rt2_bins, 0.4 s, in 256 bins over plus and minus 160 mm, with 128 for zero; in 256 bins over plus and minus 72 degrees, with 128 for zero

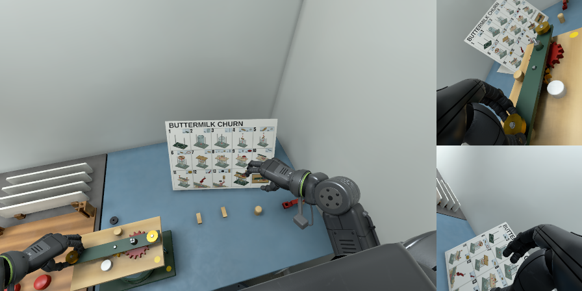R 362 -188 308, 35 24 -91, 74 52 43, 42, tips 13 12 105, 20 67 106, 5 66 105, -8 34 55, -18 33 50. L 314 317 225, 0 -1 -100, -74 68 0, 22, tips 14 -23 104, 20 -57 104, 5 -57 104, -8 -34 54, -18 -33 49. Base. Camera 122 -17 809, 60 -16 -78, -25 -97 0

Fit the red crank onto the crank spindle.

0 128 129 128 128 128 128 123 128 128 128 128 128 128 128 128 128 128 128 128 128 128 128 128 128 128 128 128 76 242 128 123 126 127 132 127 127 133 127 128 128 127 129 128 126 128 128 128
